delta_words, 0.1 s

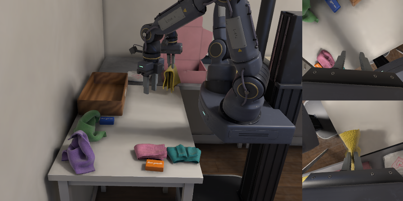R 120 452 1403, 8 100 0, -95 7 31, 7. L 11 428 1025, 0 100 0, 64 0 77, 38. Base. Camera 1371, 1 42 91, 100 -3 0

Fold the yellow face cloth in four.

R right 17 up 5 near 4 cw 7 tipleft 3 close 2 L right 0
